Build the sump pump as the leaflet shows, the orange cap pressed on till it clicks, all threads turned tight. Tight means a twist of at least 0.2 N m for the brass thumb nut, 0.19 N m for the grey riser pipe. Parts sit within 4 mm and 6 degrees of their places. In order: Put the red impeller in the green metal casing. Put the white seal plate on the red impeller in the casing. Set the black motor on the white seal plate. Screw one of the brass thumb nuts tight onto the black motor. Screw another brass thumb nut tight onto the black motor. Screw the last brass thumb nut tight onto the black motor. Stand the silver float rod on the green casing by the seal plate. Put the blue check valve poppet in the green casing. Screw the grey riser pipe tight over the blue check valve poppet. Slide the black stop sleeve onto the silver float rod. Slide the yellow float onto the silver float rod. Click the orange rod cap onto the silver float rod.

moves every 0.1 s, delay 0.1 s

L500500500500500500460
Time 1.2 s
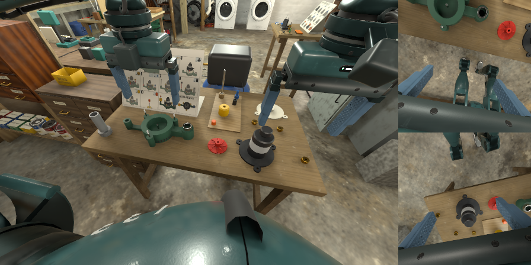C547 R544547300499600500402499521110e612505270 L473549326501600500598499479110e401508305 E512547

L505506502500500500460
L513515506500500500460
L522525510500500500460
L528532513500500500460
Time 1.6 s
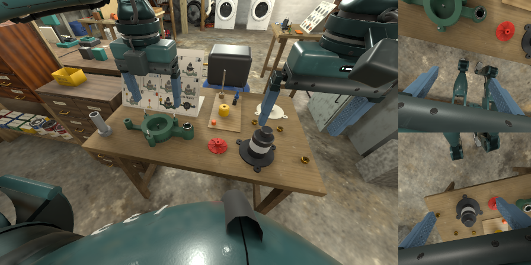C547 R544547300499600500402499521110e612505270 L477553327500600500598500479088e403508307 E512547

L531535514500500500463
L531536514e529507518
L531536514
L532537515
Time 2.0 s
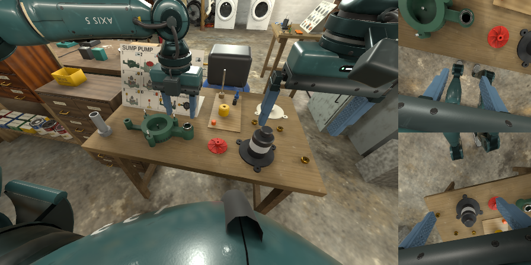C547 R544547300499600500402499521110e612505270 L490569333500600500598500479052e415512315 E512547

L532537515
L532537515
L532536515
L532536515
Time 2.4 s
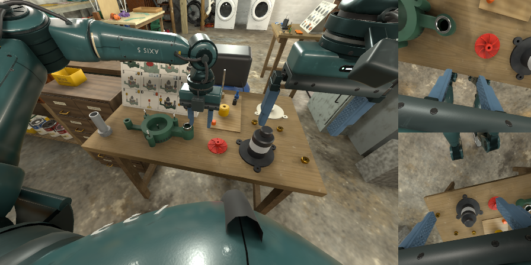C547 R544547300499600500402499521110e612505270 L504585340500600499598500479046e429518322 E512547

L531535515501500500500
L531535514
L524531511e530516503
L515526507
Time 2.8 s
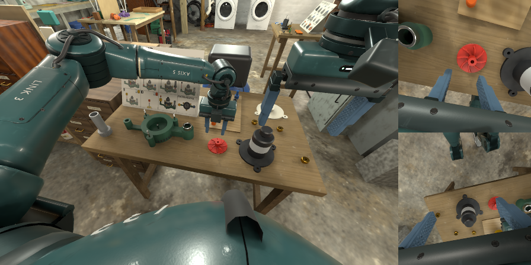C547 R544547300499600500402499521110e612505270 L516598345500600500598500479046e444528326 E512547

L507516504
L502508501500500500500
hold
L500500500
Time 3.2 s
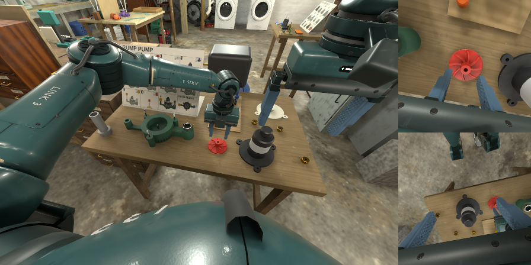C547 R544547300499600500402499521110e612505270 L520606347500600500598500479046e450532326 E512547

hold
L500506500
L502515499
L502521499
L501522500
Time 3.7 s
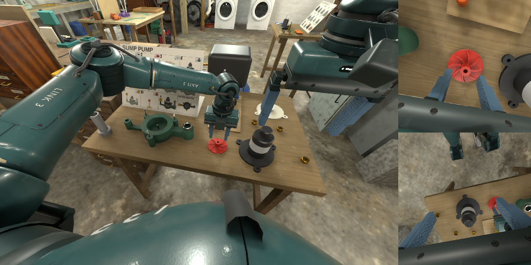C547 R544547300499600500402499521110e612505270 L521609347500600500598500479046e451533326 E512547

L500518500
L500513499
L500507499
L500503500
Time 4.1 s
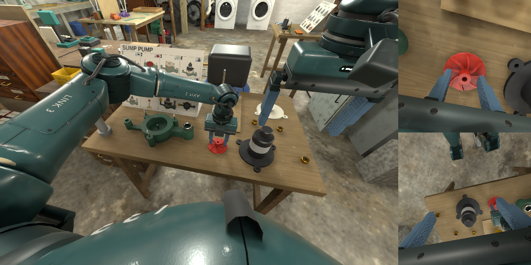C547 R544547300499600500402499521110e612505270 L521617347500600500598500479046e452538326 E512547

hold
L500500500500500500460
L500499500500500500460
L500499500500500500460
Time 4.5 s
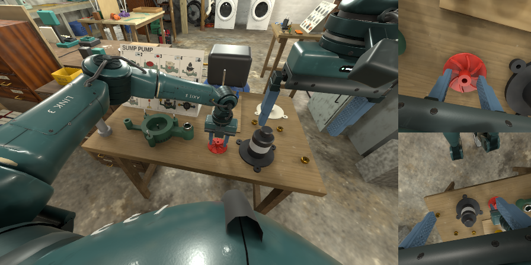C547 R544547300499600500402499521110e612505270 L521618347500600500598500479045e452538326 E512547

L500500500500500500464
hold
hold
L500499500
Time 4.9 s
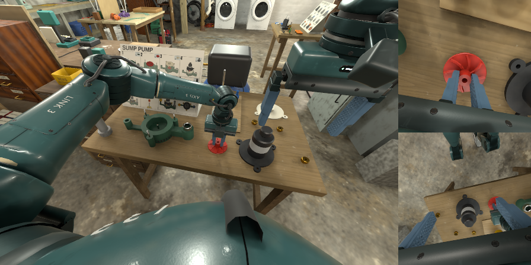C547 R544547300499600500402499521110e612505270 L521617347500600500598500479020e452538327 E512547

L500492500
L501486500
L501484500
L500487500
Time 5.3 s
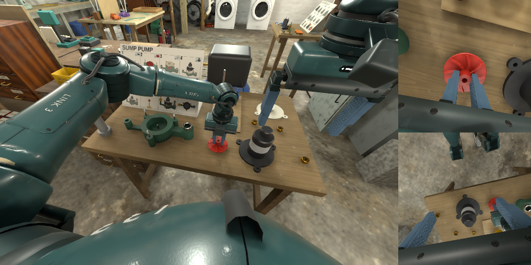C547 R544547300499600500402499521110e612505270 L521614347500600500598500479020e452536326 E512547

hold
L500498500
hold
hold
L492489503500499500500
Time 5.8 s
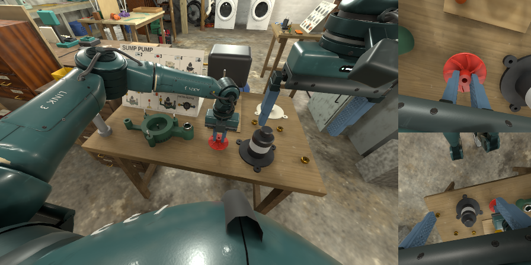C547 R544547300499600500402499521110e612505270 L521611346500600500598500479020e451535326 E512547

L483477505500498500500
L471470505500497500500
L463471504500496500500
L455477503500496500500
